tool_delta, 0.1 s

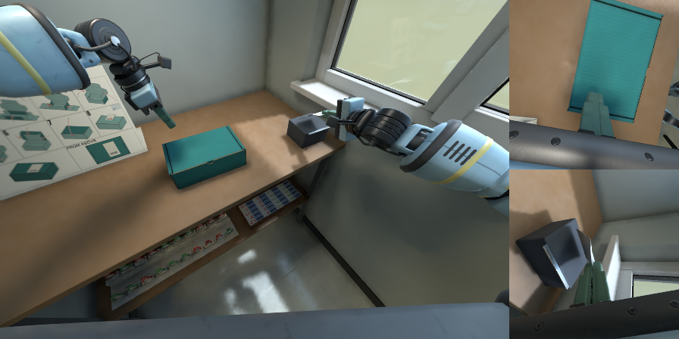R 239 303 512, -28 35 89, -15 -93 32, 0. L -250 287 436, 24 96 12, 46 -1 -89, 0. Base. Head -2 49. Camera 455, 0 75 66, 100 0 0

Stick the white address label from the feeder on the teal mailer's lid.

R540512500500500500500 L500500500500500500501 B500500500 E500500
